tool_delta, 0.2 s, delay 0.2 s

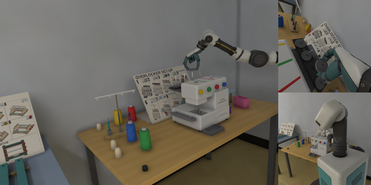R 333 215 1371, 2 100 4, -90 0 44, 46, tips 16 16 124, 24 78 126, 6 77 125, -10 43 56, -22 42 50. Base. Camera 1277, -3 25 97, 99 10 0

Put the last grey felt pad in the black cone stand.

R501499520500498500485t500514498i499494499m500492498r500500500l501499500 B500500500
